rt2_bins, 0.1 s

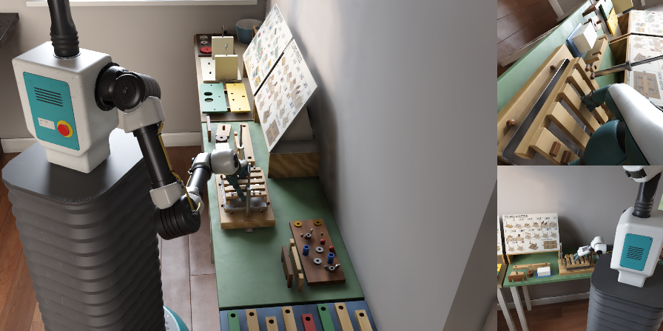R 329 -346 85, 21 -34 -92, 87 49 1, 89, tips 15 -4 125, 24 102 126, 7 99 126, -10 43 56, -22 41 51. Base. Camera -1023 -911 1195, 76 31 -57, 39 -92 3

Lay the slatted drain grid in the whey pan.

0 128 128 127 130 128 128 58 128 128 128 128 128 128 128 128 128 128 128 128 128 128 128 128 128 128
